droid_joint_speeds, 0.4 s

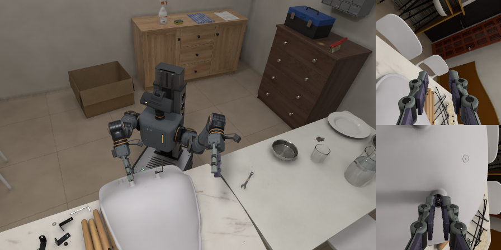R joints 114 -21 28 26 -94 95, 628 124 148, 50 53 -69, 65 30 70, 9. L joints 123 23 41 0 -87 -126, 599 495 343, 93 27 -25, 33 -33 88, 30. Torso joints 164. Camera 1198 553 1091, -71 -22 -67, -35 94 6

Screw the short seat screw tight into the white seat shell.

[-0.04, 0.00, 0.06, 0.00, -0.02, 2.06, 0.94, 0.00, 0.00, 0.00, 0.00, 0.00, 0.00, 0.71, 0.000]
